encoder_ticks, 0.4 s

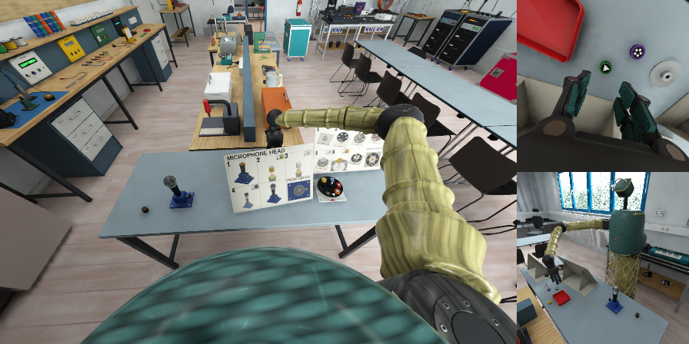R joints 90 38 70 84 97 76 40, 812 -228 952, -14 -1 -99, 6 -100 0, 51. Torso joints 813. Base. Head -10 50. Camera 127 -14 1657, 63 -11 -77, -17 -98 0
3068,2486,2844,3001,3155,2913,2503,51,813,0,0,2048,1933,2617

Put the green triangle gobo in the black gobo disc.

3067,2484,2843,3000,3153,2908,2506,51,813,0,0,2048,1934,2617
